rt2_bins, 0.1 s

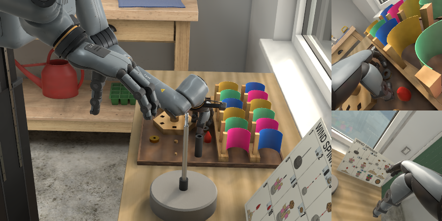R 465 -295 379, 22 1 -98, 97 6 22, 96, tips 17 -13 122, 29 106 123, 6 107 125, -18 107 121. L 455 300 8, 0 2 -100, 10 -99 -3, 24, tips 17 -19 107, 26 -74 109, 6 -44 75, -13 -40 66. Base. Camera 828 -1047 812, -31 83 -47, 93 36 2

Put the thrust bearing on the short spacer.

0 128 128 128 128 128 128 0 128 128 128 128 128 128 128 128 128 128 128 128 128 128 128 128 128 128 209 128 126 128 128 130 128 128 128 128 128 128 128 128 128 128
